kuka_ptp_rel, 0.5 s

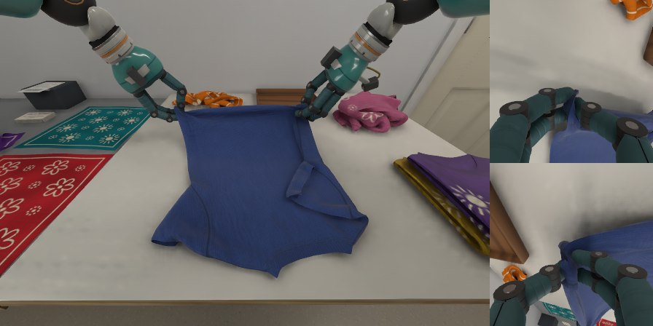R joints 70 50 -65 78 -91 53 36, 600 -141 878, 29 42 -86, -95 5 -30, 0, tips 0 -8 143, 12 8 145, -12 10 146. L joints 72 52 -69 78 -91 51 -33, 602 162 872, 31 -38 -87, 26 -85 46, 0, tips 0 5 142, 12 -5 144, -12 -6 145. Torso joints 487. Base. Head 0 40. Camera 195 0 1053, 76 0 -64, 0 -100 0

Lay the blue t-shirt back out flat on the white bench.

R: PTP_REL {A1 0.07, A2 -0.64, A3 0.03, A4 -1.30, A5 0.42, A6 0.16, A7 -0.85}
L: PTP_REL {A1 0.04, A2 -0.65, A3 0.04, A4 -1.29, A5 0.44, A6 0.17, A7 -0.85}
SET_base({forward 32.0, left 0.0, turn_left 0.02})
